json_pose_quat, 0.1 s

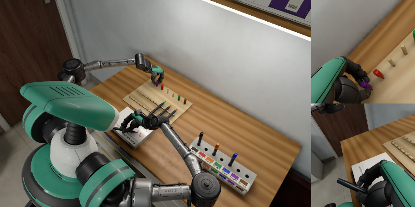R 347 46 68, -66 33 -68, 53 84 -11, 8, tips 15 34 124, 24 57 126, 6 57 125, -10 42 56, -22 41 52. L 712 185 42, 0 1 -100, -99 15 0, 10, tips 15 -34 124, 24 -59 125, 7 -58 125, -10 -40 66, -21 -39 59. Base. Camera -3 -497 970, 48 46 -75, 71 -71 2
{"right": {"position": [0.347, 0.046, 0.068], "rotation": [0.397, -0.278, -0.872, -0.061], "gripper": 0.008, "thumb": [0.015, 0.034, 0.124], "index": [0.024, 0.057, 0.126], "middle": [0.006, 0.057, 0.125], "ring": [-0.010, 0.042, 0.056], "little": [-0.022, 0.041, 0.052]}, "left": {"position": [0.712, 0.185, 0.042], "rotation": [0.001, -0.651, 0.759, 0.004], "gripper": 0.010, "thumb": [0.015, -0.034, 0.124], "index": [0.024, -0.059, 0.125], "middle": [0.007, -0.058, 0.125], "ring": [-0.010, -0.040, 0.066], "little": [-0.021, -0.039, 0.059]}, "base": [0.000, 0.000, 0.000]}

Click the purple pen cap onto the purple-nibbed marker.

{"right": {"position": [0.338, 0.041, 0.067], "rotation": [0.398, -0.278, -0.872, -0.061], "gripper": 0.000, "thumb": [0.016, 0.049, 0.118], "index": [0.023, 0.049, 0.123], "middle": [0.005, 0.050, 0.122], "little": [-0.021, 0.041, 0.052]}, "left": {"position": [0.712, 0.184, 0.047], "gripper": 0.000, "thumb": [0.016, -0.045, 0.121], "index": [0.023, -0.055, 0.124], "middle": [0.006, -0.053, 0.123], "ring": [-0.010, -0.040, 0.063], "little": [-0.021, -0.039, 0.057]}}
